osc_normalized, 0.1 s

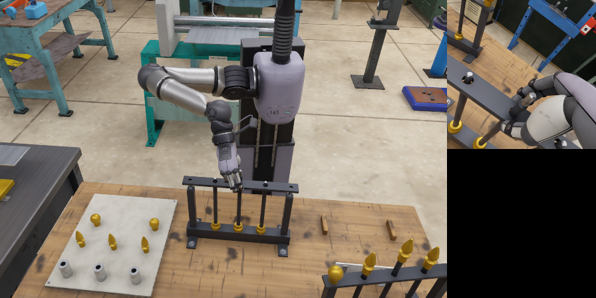R 459 -181 224, 4 31 -95, 98 -17 -1, 24, tips 12 21 104, 20 58 105, 5 58 105, -8 36 47. Base. Camera 1177 -276 906, -79 6 -61, 7 100 0

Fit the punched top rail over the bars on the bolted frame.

[-0.006, 0.000, -0.024, 0.000, 0.000, 0.000, 0.76, 0.000, 0.000, 0.000, 0.000, 0.000, 0.000, 0.000, 0.000, 0.000, 0.000, 0.000, 0.000, 0.000, 0.000, 0.000]
